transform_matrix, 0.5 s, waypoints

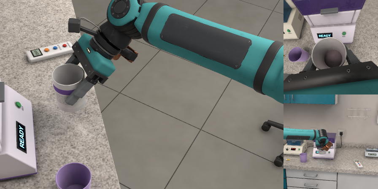R 569 490 156, -11 68 -72, 98 19 3, 70. Camera -53 525 719, 69 -24 -68, -26 -96 7
matrix: -0.159 0.981 -0.113 0.569 0.706 0.193 0.682 0.490 0.691 0.029 -0.723 0.156; gripper: 0.070

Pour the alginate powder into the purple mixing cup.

matrix: -0.509 0.849 -0.140 0.523 0.697 0.502 0.513 0.499 0.505 0.163 -0.847 0.159; gripper: 0.060
